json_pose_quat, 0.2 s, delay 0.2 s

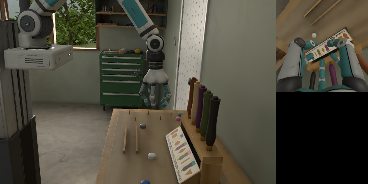R 594 -109 1093, 6 -4 -100, 100 1 6, 56, tips 0 -36 146, 34 -11 146, 21 29 146, -21 29 146, -34 -11 147. Base. Camera 492 -1089 1418, 2 96 -27, 100 -1 3
{"arm": {"position": [0.594, -0.109, 1.093], "rotation": [0.033, 0.705, 0.708, 0.007], "gripper": 0.056, "thumb": [0.000, -0.036, 0.146], "index": [0.034, -0.011, 0.146], "middle": [0.021, 0.029, 0.146], "ring": [-0.021, 0.029, 0.146], "little": [-0.034, -0.011, 0.147]}, "base": [0.000, 0.000, 0.000]}

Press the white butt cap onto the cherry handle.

{"arm": {"position": [0.581, -0.168, 1.011], "rotation": [0.024, 0.705, 0.708, 0.002], "gripper": 0.055, "little": [-0.034, -0.011, 0.146]}}
